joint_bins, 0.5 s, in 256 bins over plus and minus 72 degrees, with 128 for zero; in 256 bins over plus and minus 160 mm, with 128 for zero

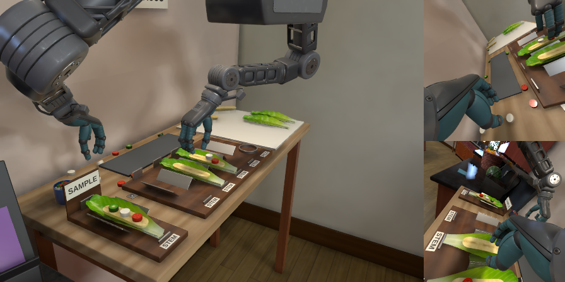R joints 3 31 -74 121 12 -54 0, 164 56 99, 0 1 -100, 23 97 1, 29, tips 15 26 124, 24 70 125, 6 70 125, -10 41 65. L joints -4 59 -30 106 80 -44 -54, 372 272 95, -1 0 -100, -39 92 0, 30, tips 15 -24 125, 24 -69 126, 7 -70 126, -10 -40 66. Torso joints 582. Base. Camera -430 745 479, 57 -73 -37, -78 -62 2

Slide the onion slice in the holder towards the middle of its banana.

107 128 138 133 95 126 159 78 128 128 128 128 128 128 128 127 128 128 128 128 128 128 128 128 128 128 128 80 128 128 128 128 128 128 128 128 128 128 128 128 128 128 128 128
